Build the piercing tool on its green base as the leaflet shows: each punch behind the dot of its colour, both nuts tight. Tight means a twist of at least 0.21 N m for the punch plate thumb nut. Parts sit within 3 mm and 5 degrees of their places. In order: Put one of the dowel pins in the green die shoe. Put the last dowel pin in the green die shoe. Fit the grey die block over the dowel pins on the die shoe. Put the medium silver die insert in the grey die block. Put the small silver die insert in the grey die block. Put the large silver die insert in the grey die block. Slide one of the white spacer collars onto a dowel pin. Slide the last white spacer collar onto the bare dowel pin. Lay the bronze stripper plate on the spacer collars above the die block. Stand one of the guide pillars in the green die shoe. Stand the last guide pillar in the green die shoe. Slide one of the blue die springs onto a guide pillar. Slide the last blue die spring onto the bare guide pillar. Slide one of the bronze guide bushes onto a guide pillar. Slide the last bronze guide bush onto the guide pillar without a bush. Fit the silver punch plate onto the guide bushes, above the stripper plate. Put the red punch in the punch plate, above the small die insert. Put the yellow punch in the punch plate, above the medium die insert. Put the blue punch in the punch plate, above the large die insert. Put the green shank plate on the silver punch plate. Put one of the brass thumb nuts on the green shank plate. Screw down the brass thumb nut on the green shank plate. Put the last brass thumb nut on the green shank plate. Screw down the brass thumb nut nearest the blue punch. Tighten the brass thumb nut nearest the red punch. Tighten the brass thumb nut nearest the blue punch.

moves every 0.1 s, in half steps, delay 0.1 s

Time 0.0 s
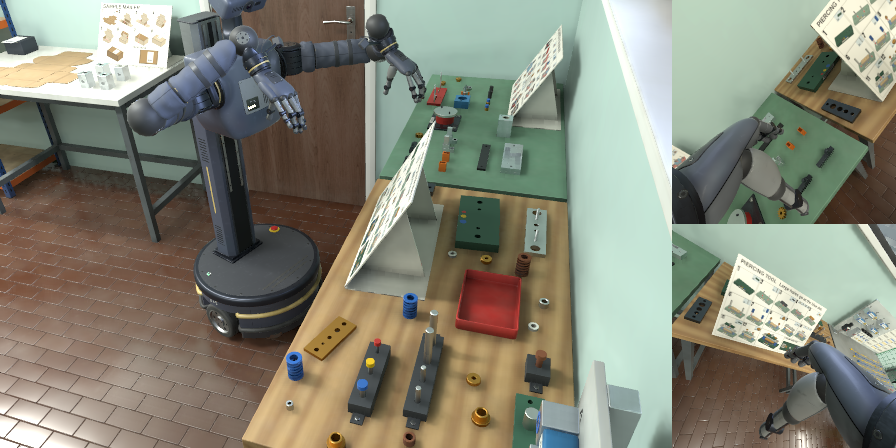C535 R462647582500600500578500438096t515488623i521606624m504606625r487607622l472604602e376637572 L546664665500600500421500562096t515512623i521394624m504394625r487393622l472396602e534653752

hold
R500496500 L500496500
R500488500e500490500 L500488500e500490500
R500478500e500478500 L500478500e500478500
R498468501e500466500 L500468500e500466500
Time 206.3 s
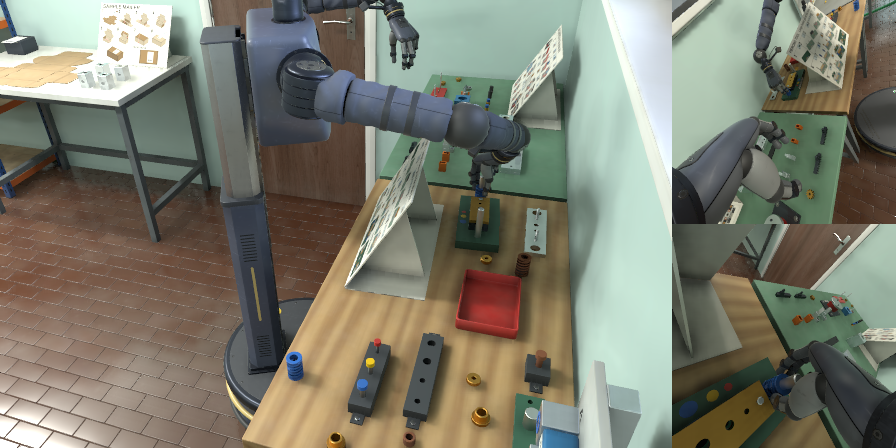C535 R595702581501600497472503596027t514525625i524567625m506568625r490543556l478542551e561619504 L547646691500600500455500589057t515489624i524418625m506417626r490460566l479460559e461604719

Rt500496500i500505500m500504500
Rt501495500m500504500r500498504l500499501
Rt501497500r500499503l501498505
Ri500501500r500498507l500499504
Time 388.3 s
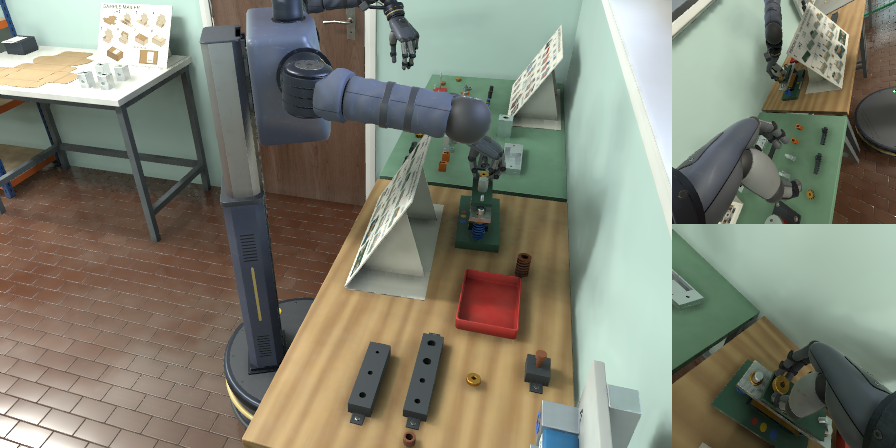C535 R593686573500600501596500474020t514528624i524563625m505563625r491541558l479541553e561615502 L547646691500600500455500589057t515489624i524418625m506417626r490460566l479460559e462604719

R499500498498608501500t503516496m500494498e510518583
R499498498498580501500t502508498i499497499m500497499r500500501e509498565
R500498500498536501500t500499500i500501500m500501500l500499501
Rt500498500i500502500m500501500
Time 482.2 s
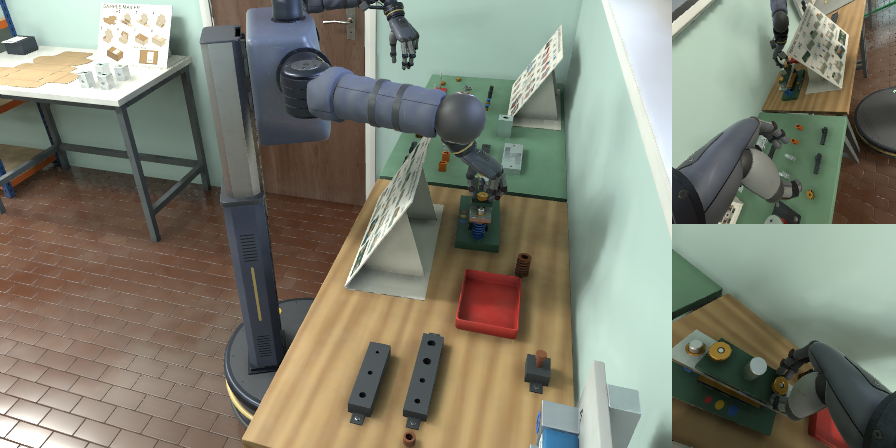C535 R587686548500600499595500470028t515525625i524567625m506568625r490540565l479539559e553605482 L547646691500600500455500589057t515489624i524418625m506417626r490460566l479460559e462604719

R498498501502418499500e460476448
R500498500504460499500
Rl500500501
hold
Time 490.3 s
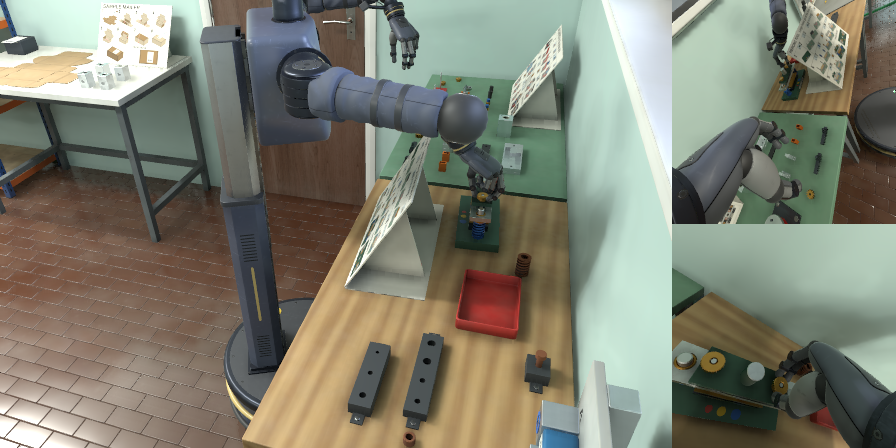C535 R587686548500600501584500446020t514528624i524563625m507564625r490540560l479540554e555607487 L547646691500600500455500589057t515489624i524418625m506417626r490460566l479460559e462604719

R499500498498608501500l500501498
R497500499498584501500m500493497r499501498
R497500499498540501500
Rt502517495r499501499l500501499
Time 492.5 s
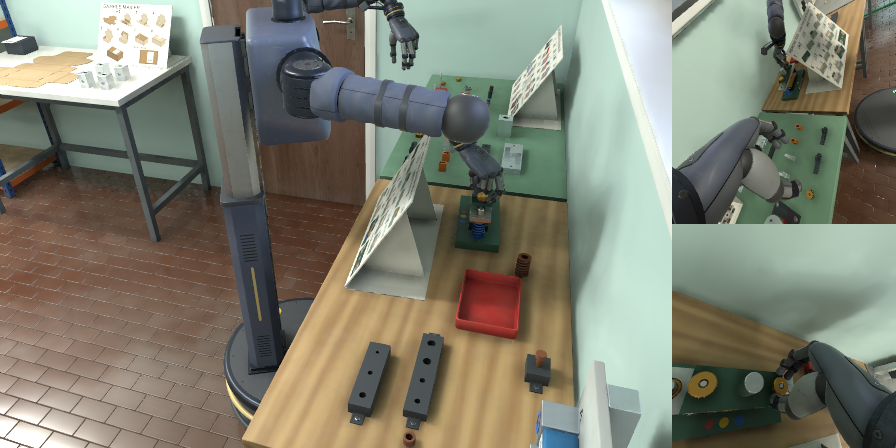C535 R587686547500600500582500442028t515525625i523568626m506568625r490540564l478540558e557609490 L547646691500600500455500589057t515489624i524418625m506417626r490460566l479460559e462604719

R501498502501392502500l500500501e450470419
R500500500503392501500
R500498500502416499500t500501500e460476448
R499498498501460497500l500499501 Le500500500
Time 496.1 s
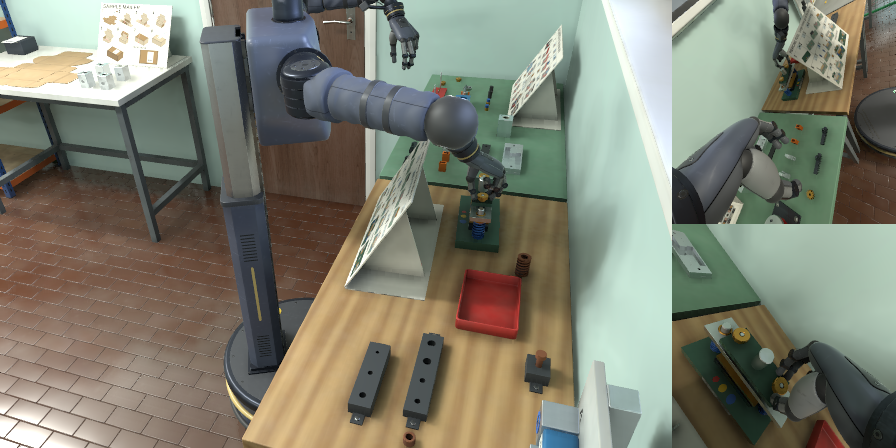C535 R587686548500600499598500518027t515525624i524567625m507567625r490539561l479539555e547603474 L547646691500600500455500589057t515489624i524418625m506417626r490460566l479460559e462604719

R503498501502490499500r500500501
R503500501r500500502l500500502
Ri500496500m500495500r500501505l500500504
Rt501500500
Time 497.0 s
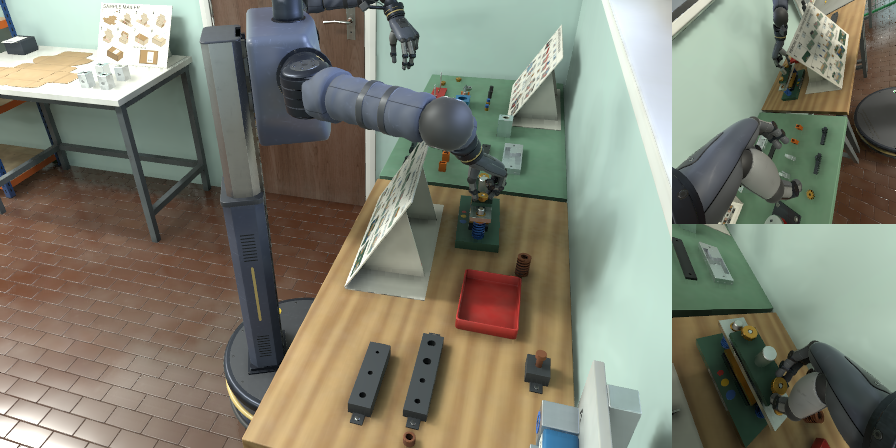C535 R587686548500600500596500528023t515526624i523564625m507563625r490540566l479539559e544602471 L547646691500600500455500589057t515489624i524418625m506417626r490460566l479460559e462604719

R502500499500568500500t501512497i500495499m500495498r500500497l501501497e535516541
R502500499500598500500m500494498r500500497
R502500499500608500500t502513497i499494498r500500497l500500498e551526578
R502500499498608501500t502515496i498494498m500493497r500500497l500500498
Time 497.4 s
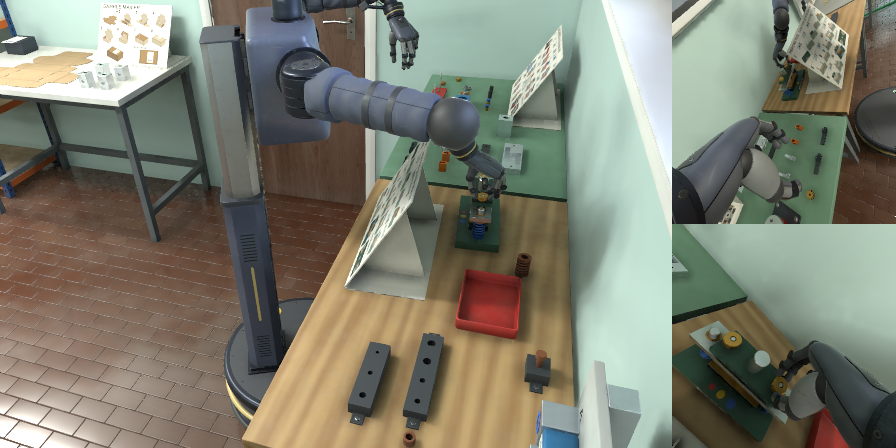C535 R587686548500600500599500484021t514527624i524563625m506563625r490540562l479540555e550606478 L547646691500600500455500589057t515489624i524418625m506417626r490460566l479460559e461604719

R500498500498608501500t502516496i498494498l500500498e539530582
R500500500498608501500r500501497l500501498
R500500500498608501500l500501498e523528564
R500498500498584501500e516514548
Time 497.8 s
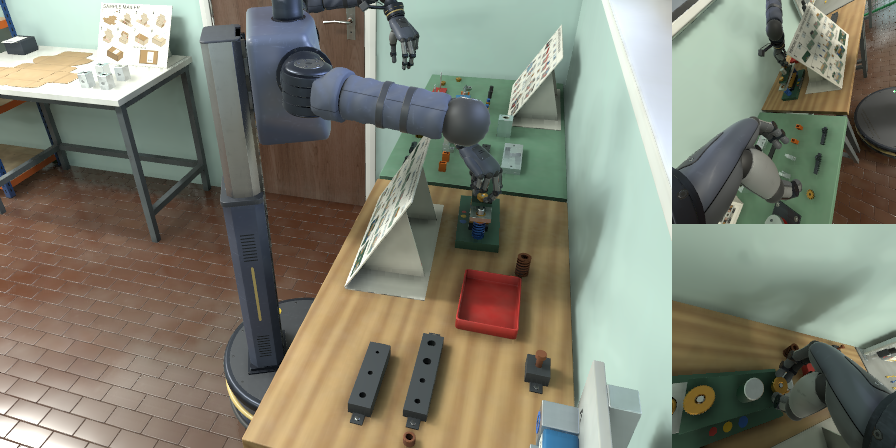C535 R587686547500600500556500417020t514527624i523563625m506562624r490540559l479540553e558612494 L547646691500600500455500589057t515489624i524418625m506417626r490460566l479460559e462603719

R500498500498542501500t503516496r499501499l500501499
hold
hold
Ri499493498r500501499
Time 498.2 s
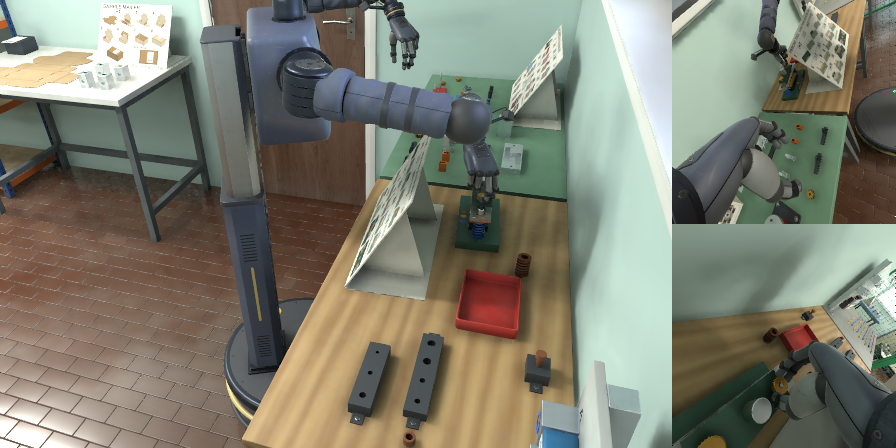C535 R587686547500600499521500402020t514528624i523563625m506563625r490542557l478541551e560615500 L547646691500600500455500589057t515489624i524418625m506417626r490460566l479460559e462604719

Rt502508498i500497499m500496499
Rt499500500i500499500m500500501r500499500
Rt500498500i500502500m500502500r500499501
Rt500498500i500503500m500502500
Rm500502499
Ri500501500
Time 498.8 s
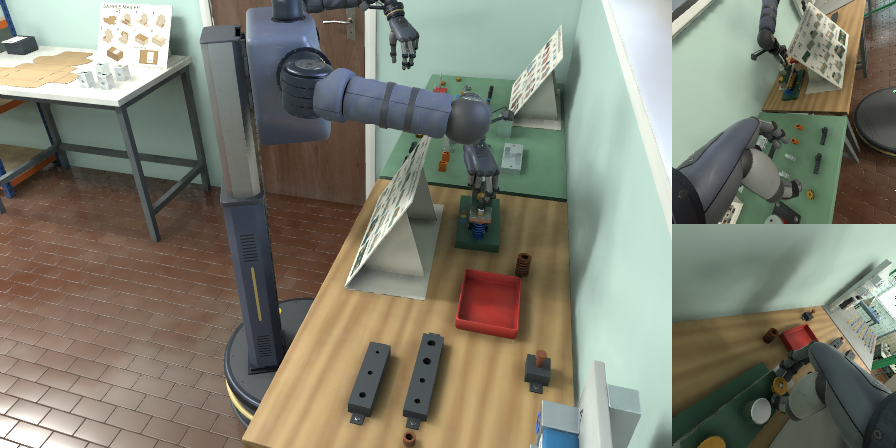C535 R587686547500600499521499402025t513525624i524565625m507565625r490541557l478542551e560614500 L547646691500600500455500589057t515489624i524418625m506417626r490460566l479460559e462604719

hold
hold
R500500500502476499500
R500500500502432499500e493476471
R500500500500402500500t500501500m500501500r500500501l500499501
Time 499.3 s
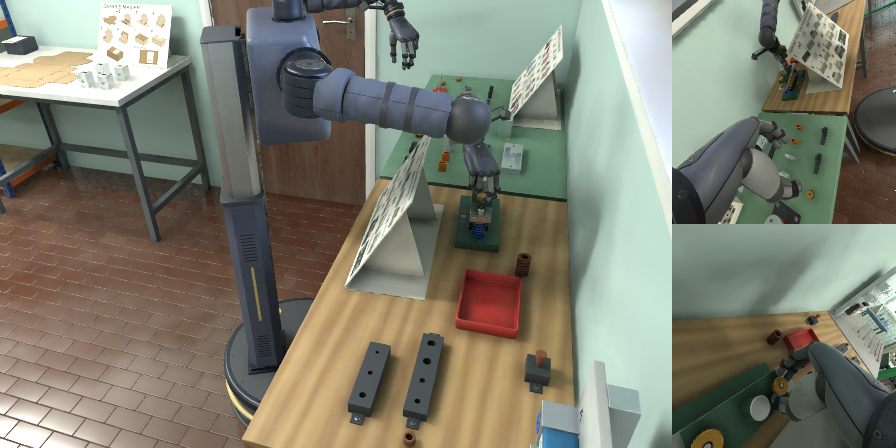C535 R587686548500600500535500406026t514525624i524566625m507566625r490541557l478542551e560614499 L548646691500600500455500589057t515489624i524418625m506417626r490460566l479460559e462604719

R500500500500394500500e477462436
R500500500500392500500
R500498500500392500500e459470421
R500498500502392499500
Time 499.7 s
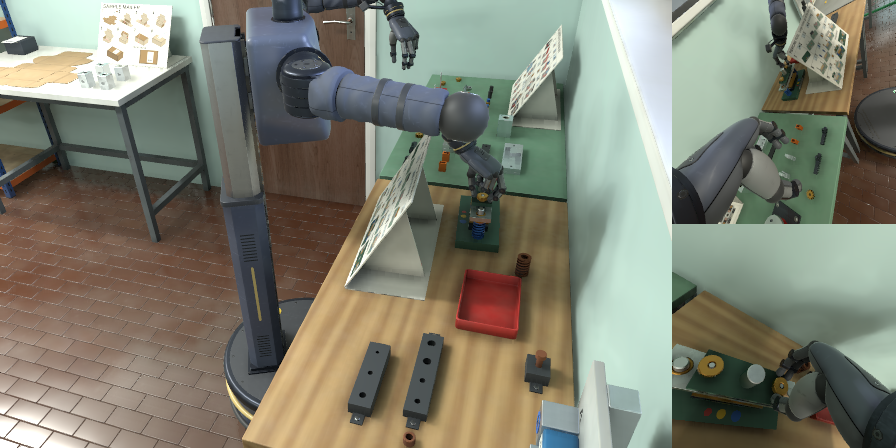C535 R587686548500600499592500460026t514525624i524566625m507567625r490541558l478541552e555607487 L547646691500600500455500589057t515489624i524418625m506417626r490460566l479460559e462604719

R500500500502392499500e448470426
R499500498502418499500
R502498499502460499500
hold
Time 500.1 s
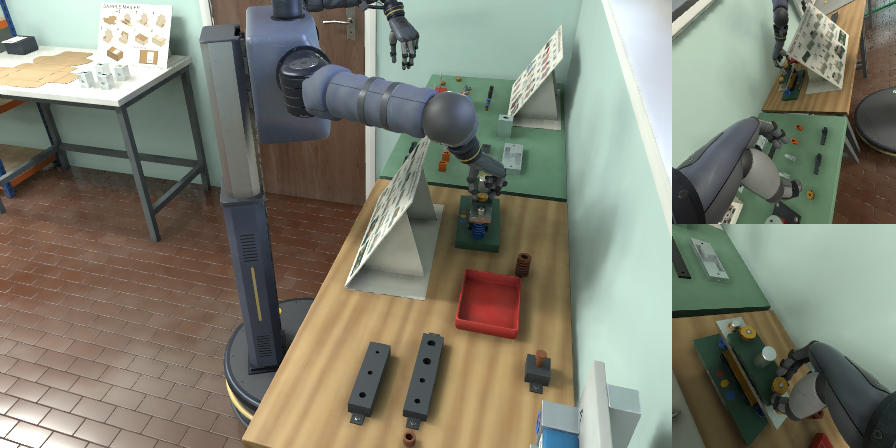C535 R587686548500600500596500526026t514525624i524566625m507567625r490541558l478541552e546600472 L547646691500600500455500589057t515489624i524418625m506417626r490460566l479460559e462603719

hold
Rt501500500i500497501m500496501r500499508l501498507
hold
R499500498i500496500m500496500
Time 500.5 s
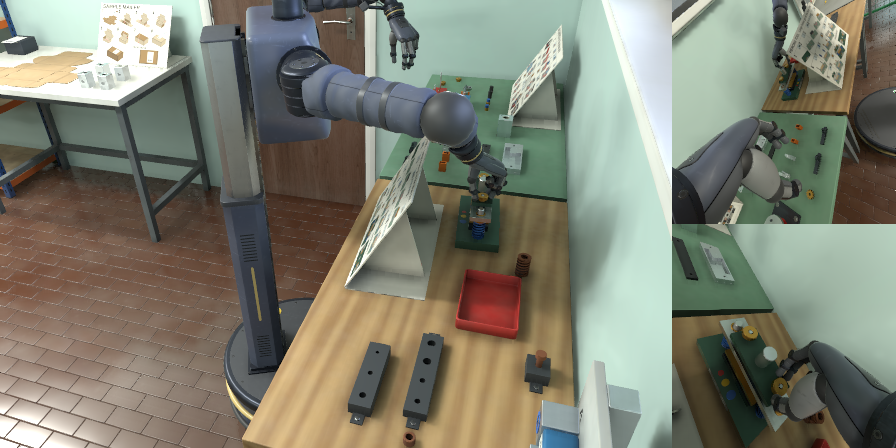C535 R587686548500600500596500528025t514524624i524565625m507565625r490540562l479539556e545600471 L547646691500600500455500589057t515489624i524418625m506417626r490460566l479460559e461603719

Rt501504499i500500499m500500499
Rt501510498i500497498m500498498r500500499l500501499
Rt502516496i499494498m499495497r500500497l501500497
R500500500500524500500t502517496i499493498m499494498
R502500499500568500500m500494498r500500497l501501497
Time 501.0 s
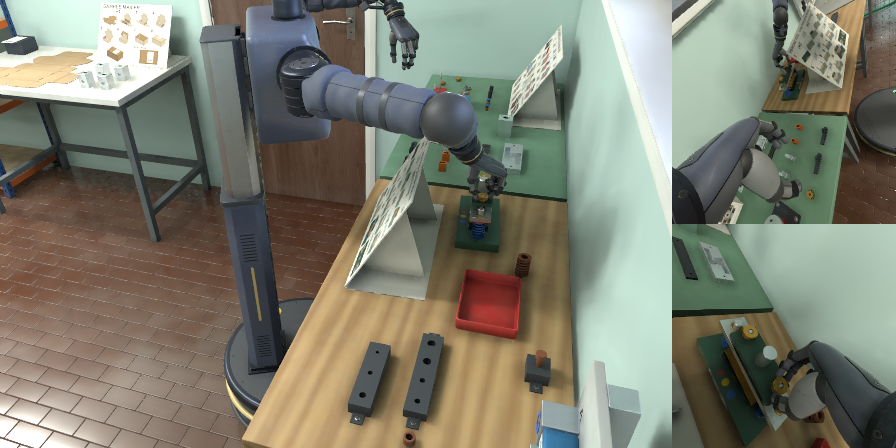C535 R587686548500600500596500528022t514526624i524563625m507563624r490540565l479539559e545600471 L547646691500600500455500589057t515489624i524418625m506417626r490460566l479460559e461603719

R502500499500598500500i499492498m500494498r500500497l501501497e548524564
R502500499500608500500
R502500499498610501500r500500497l500500498e547528586
R502500499498608501500t503516496l500500498 Le500500500
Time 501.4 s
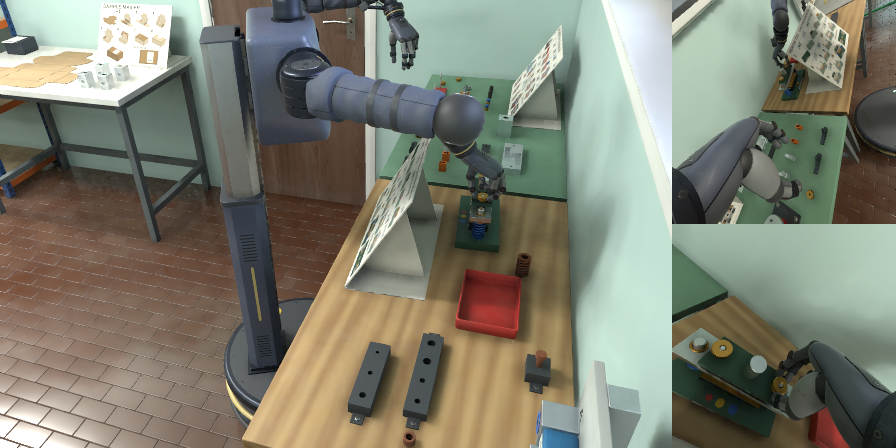C535 R587686548500600501597500475020t514528624i524562625m506563624r490540561l479540555e553606482 L547646691500600500455500589057t515489624i524418625m506417626r490460566l479460559e461604719

R500500500498608501500r500501497e531534574
R500498500498610501500
R500500500498584501500l500501499
R500500500500540500500
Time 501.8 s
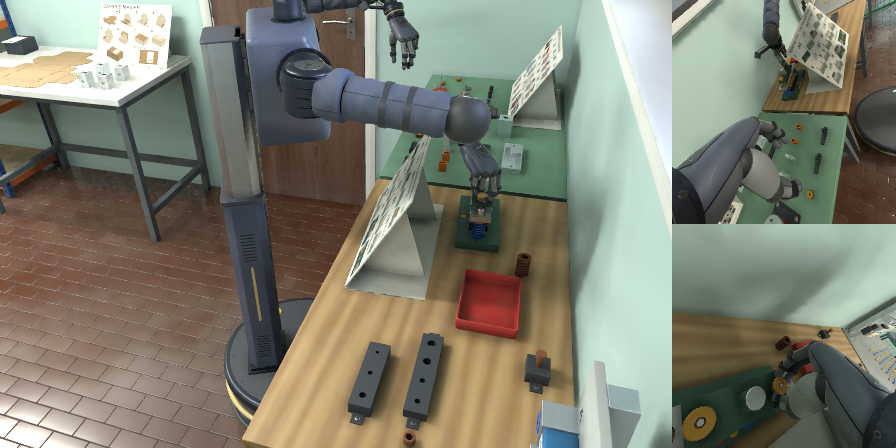C535 R587686547500600500538500407020t513528624i524562625m506563624r490541558l479540552e559613498 L547646691500600500455500589057t515489624i524418625m506417626r490460566l479460559e462604719

Rr499501499
hold
Rt504516496l500501499
Rt502508498i499496499m500497499
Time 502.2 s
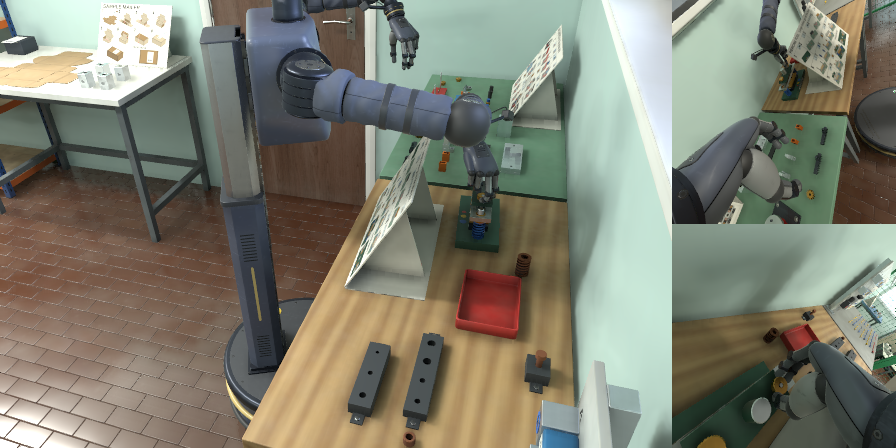C535 R587686548500600500521500402020t513528624i524562625m506563624r490542557l478541551e560615500 L547646691500600500455500589057t515489624i524418625m506417626r490460566l479460559e462604719

Rt499500500i500499500m500499500r501500500l500499500
Rt500498500i500501500m500501500l500499501
Rt500497500i500503500m500503500
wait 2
Rt501500500i500503500m500501500r499499502l501500502
Rm500501500r500497503l501499504
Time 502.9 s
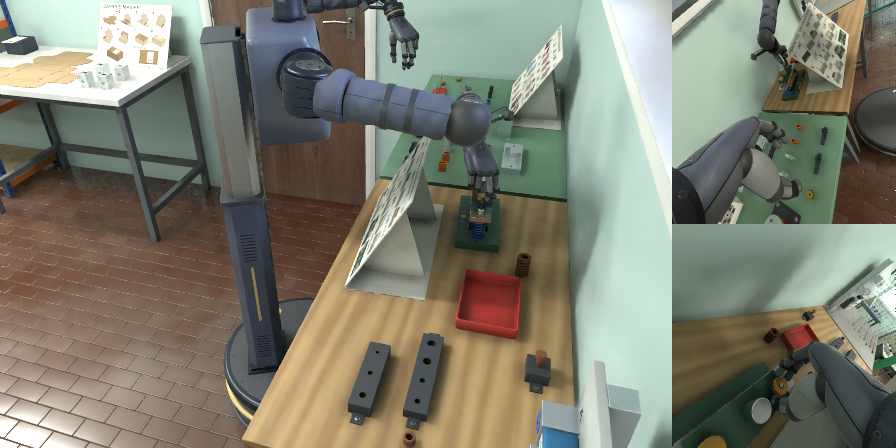C535 R587686548500600500521500402027t513524624i524565625m506566625r491542557l478541552e560615500 L547646691500600500455500589057t515489624i524418625m506417626r490460566l479460559e462604719

R500500500500476500500t502501500r500499506l500499503e499484492
R500500500500432500500r500500504l501498503
R499498498500402500500i499500500r500500503l501499503
R499498498500394500500r500500502e476462434
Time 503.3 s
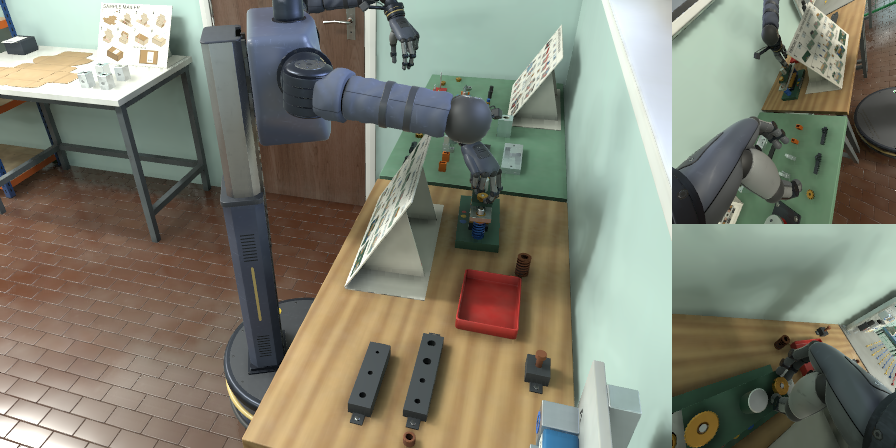C535 R588686548500600500552500415027t515525624i524568625m506567625r490540563l479539556e559612497 L548646691500600500455500589057t515489624i524418625m506417626r490460566l479460559e462604719

R500500500500394500500r500500502l500500502
R500500500500394500500t500501500e462468422
R500498500500392500500r500500502
R500498500502392499500l500501501e448470426
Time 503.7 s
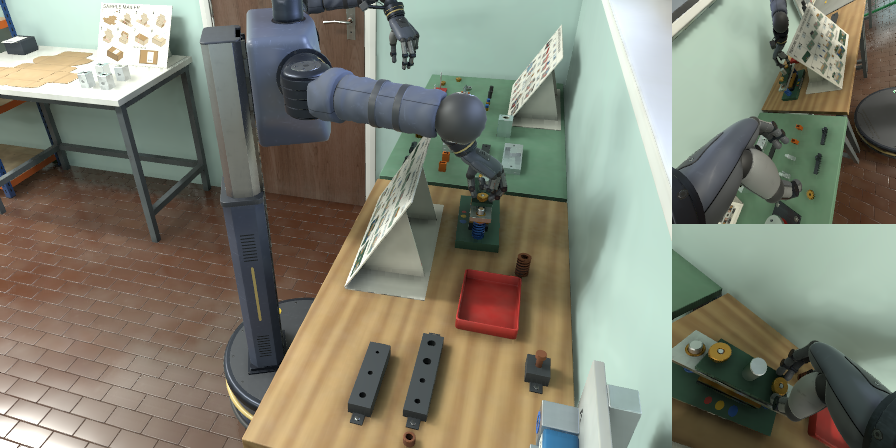C535 R588686548499600499598500480028t515525624i523568625m506567625r490540565l479538559e553605482 L548646691500600500455500589057t515489624i524418625m506417626r490460566l479460559e462604719

R499500498502416499500 Le500500500
R501500497502460499500t500501500
hold
hold
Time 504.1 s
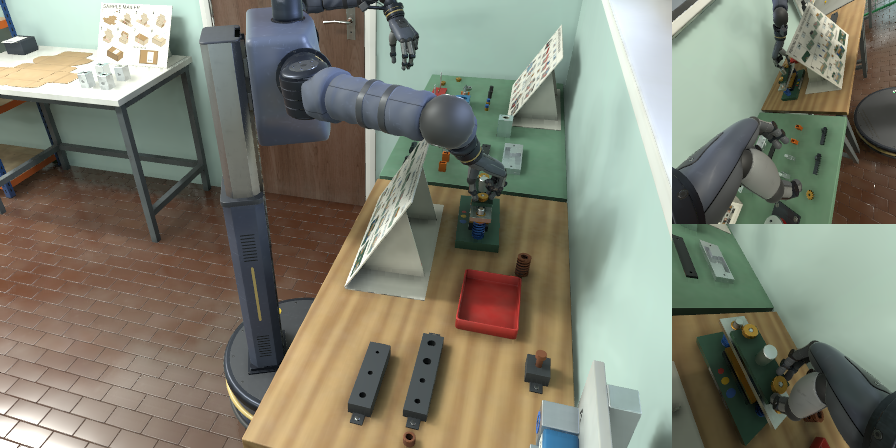C535 R587686548500600499596500528027t515526624i523568625m506567625r491540566l479539559e545601471 L547646691500600500455500589057t515489624i524418625m506417626r490460566l479460559e462604719

Ri500496500m500496500
R500498500
Ri500495500
Rt500503500i501500500m500501500
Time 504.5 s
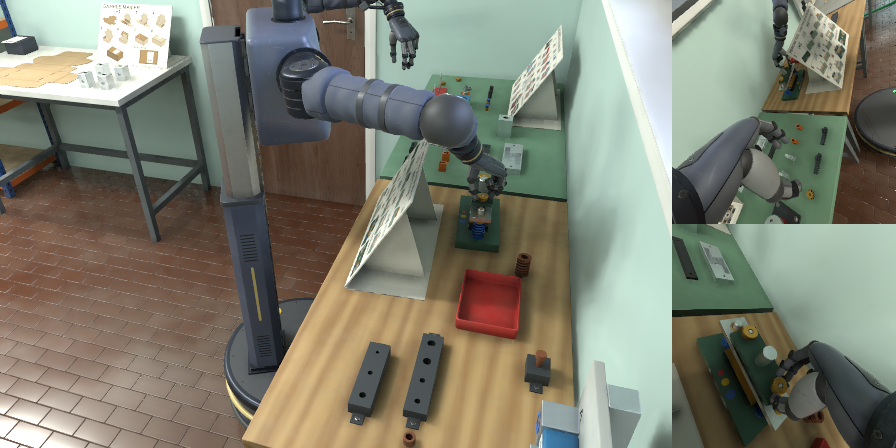C535 R587686548500600500596500528024t515525624i523564625m506564625r491540566l479539559e545601471 L547646691500600500455500589057t515489624i524418625m506417626r490460566l479460559e462604719

Rt501509498i500498499m500498499r500501498l500500499
Rt501515496i499495498m500495498r500500497l500500497
Rt502518495i499494498m500494498
Ri499493498m500493497r500500497
R502500499500524500500m500493498r500500497l501501498
